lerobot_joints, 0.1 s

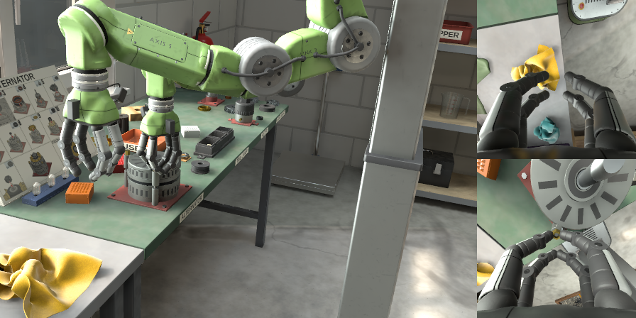R joints -38 -1 39 62 136 125 -63, 424 72 116, 0 0 -100, -54 -84 0, 8, tips 18 -11 146, 18 12 146, -18 6 146, -18 -5 146. L joints 34 -32 92 47 52 -138 9, 393 412 240, 0 0 -100, -99 17 0, 23, tips 18 20 147, 18 -20 147, -18 -19 147, -18 19 147. Torso joints 781. Base. Camera -106 1170 614, 27 -90 -36, -95 -31 8
{"right_j1.pos": -38.1, "right_j2.pos": -0.9, "right_j3.pos": 38.7, "right_j4.pos": 62.5, "right_j5.pos": 136.1, "right_j6.pos": 124.9, "right_j7.pos": -63.1, "right_grip.pos": 6, "right_thumb_x.pos": 18.1, "right_thumb_y.pos": -11.3, "right_thumb_z.pos": 145.8, "right_index_x.pos": 18.4, "right_index_y.pos": 12.3, "right_index_z.pos": 145.9, "right_middle_x.pos": -18.4, "right_middle_y.pos": 5.7, "right_middle_z.pos": 146.0, "right_ring_x.pos": -18.4, "right_ring_y.pos": -4.8, "right_ring_z.pos": 146.3, "left_j1.pos": 34.2, "left_j2.pos": -31.5, "left_j3.pos": 92.2, "left_j4.pos": 47.3, "left_j5.pos": 52.4, "left_j6.pos": -138.3, "left_j7.pos": 8.6, "left_grip.pos": 18, "left_thumb_x.pos": 18.3, "left_thumb_y.pos": 19.6, "left_thumb_z.pos": 146.9, "left_index_x.pos": 18.4, "left_index_y.pos": -19.5, "left_index_z.pos": 146.7, "left_middle_x.pos": -18.4, "left_middle_y.pos": -19.3, "left_middle_z.pos": 146.6, "left_ring_x.pos": -18.4, "left_ring_y.pos": 19.3, "left_ring_z.pos": 146.5, "t1.pos": 780.9, "forward.pos": 0.0, "left.pos": 0.0, "turn_left.pos": 0.0}

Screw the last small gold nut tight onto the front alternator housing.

{"right_j1.pos": -38.3, "right_j2.pos": 2.4, "right_j3.pos": 34.4, "right_j4.pos": 64.1, "right_j5.pos": 135.6, "right_j6.pos": 125.3, "right_j7.pos": -34.7, "right_grip.pos": 0, "right_thumb_x.pos": 18.4, "right_thumb_y.pos": 0.9, "right_thumb_z.pos": 140.4, "right_index_x.pos": 18.4, "right_index_y.pos": -5.4, "right_index_z.pos": 137.4, "right_middle_x.pos": -18.4, "right_middle_y.pos": -13.4, "right_middle_z.pos": 135.8, "right_ring_x.pos": -18.4, "right_ring_y.pos": 14.4, "right_ring_z.pos": 135.9, "left_j1.pos": 34.2, "left_j2.pos": -31.6, "left_j3.pos": 92.3, "left_j4.pos": 47.4, "left_j5.pos": 52.4, "left_j6.pos": -138.3, "left_j7.pos": 8.7, "left_grip.pos": 19, "left_thumb_x.pos": 18.3, "left_thumb_y.pos": 19.6, "left_thumb_z.pos": 146.5, "left_index_x.pos": 18.4, "left_index_y.pos": -19.4, "left_index_z.pos": 146.7, "left_middle_x.pos": -18.4, "left_middle_y.pos": -19.4, "left_middle_z.pos": 146.5, "left_ring_x.pos": -18.4, "left_ring_y.pos": 19.4, "left_ring_z.pos": 146.4, "t1.pos": 780.9, "forward.pos": 0.0, "left.pos": 0.0, "turn_left.pos": 0.0}
